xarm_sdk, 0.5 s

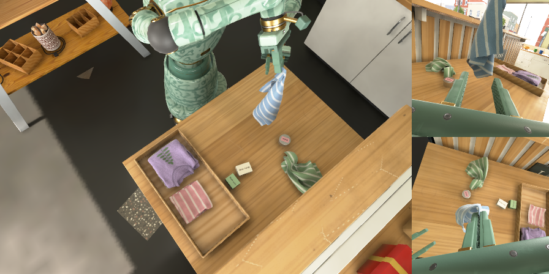R 589 -44 391, 56 -8 -83, 34 -89 32, 2. L 511 85 173, 67 -74 -1, -74 -67 -1, 41. Base. Camera 813 -491 1011, -28 20 -94, 61 79 -1
right.set_servo_cartesian([588.6, -43.7, 390.7, 159.1, -27.7, 31.1])
right.set_gripper_position(14)
left.set_servo_cartesian([511.1, 84.8, 173.3, -124.9, -89.3, -103.0])
left.set_gripper_position(317)
base.move(0.0, 0.0, 0.0)

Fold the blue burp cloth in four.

right.set_servo_cartesian([606.4, -51.4, 377.3, 158.8, -27.8, 9.2])
right.set_gripper_position(11)
left.set_servo_cartesian([515.5, 42.8, 170.9, -115.5, -88.9, -96.6])
base.move(-0.1, 0.1, 0.0)
